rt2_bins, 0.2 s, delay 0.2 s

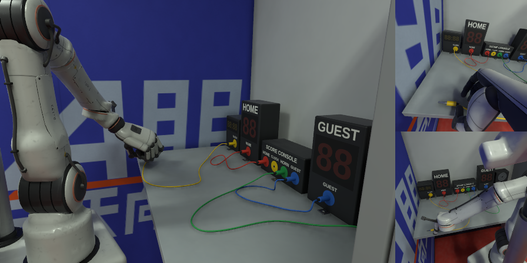R 423 284 25, 25 36 -90, 81 -58 -1, 13, tips 24 42 154, 24 92 156, 9 62 105, -14 57 94, -30 56 84. Base. Camera -2 -652 363, 58 79 -22, 80 -59 0

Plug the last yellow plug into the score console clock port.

0 130 131 123 128 128 128 231 128 128 128 128 128 128 128 128 128 128 128 128 128 128 128 128 128 128
